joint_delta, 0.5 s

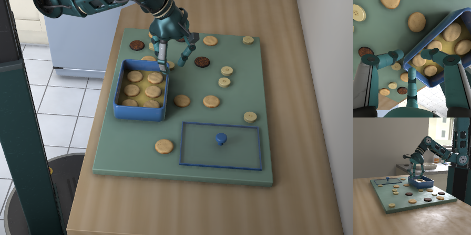R joints 44 -14 135 20 -84 147, 295 -165 1009, 2 -8 -100, -99 14 -3, 40, tips 0 -28 152, 24 14 153, -24 14 153. Torso joints 836. Base. Camera -48 -1098 1829, 26 65 -72, 94 -33 4

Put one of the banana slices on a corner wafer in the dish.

R405664286461553578501t500499501i501500500m500500500 B500500500
